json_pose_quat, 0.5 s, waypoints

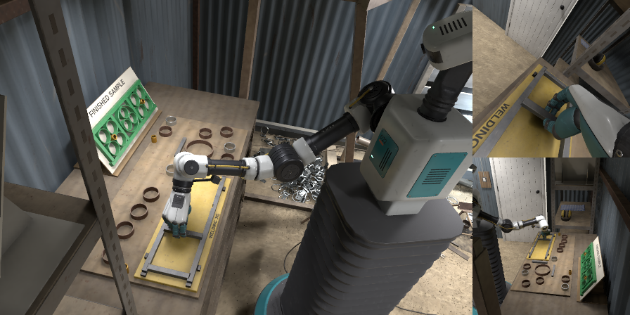R 604 -60 57, -2 4 -100, 32 95 3, 10, tips 16 34 123, 24 60 126, 6 59 125, -10 43 56, -22 42 51. Base. Camera 603 597 959, -16 -73 -66, -99 14 9
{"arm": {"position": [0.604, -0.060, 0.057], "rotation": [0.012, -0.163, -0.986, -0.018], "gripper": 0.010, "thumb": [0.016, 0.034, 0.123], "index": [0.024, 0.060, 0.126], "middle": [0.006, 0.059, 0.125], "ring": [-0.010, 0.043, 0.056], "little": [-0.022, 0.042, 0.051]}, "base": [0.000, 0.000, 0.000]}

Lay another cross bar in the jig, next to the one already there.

{"arm": {"position": [0.604, -0.058, 0.053], "rotation": [0.012, -0.163, -0.986, -0.016], "gripper": 0.000, "thumb": [0.018, 0.055, 0.115], "index": [0.022, 0.048, 0.121], "middle": [0.006, 0.048, 0.120], "ring": [-0.011, 0.043, 0.055], "little": [-0.021, 0.041, 0.052]}, "base": [0.000, 0.000, -0.001]}
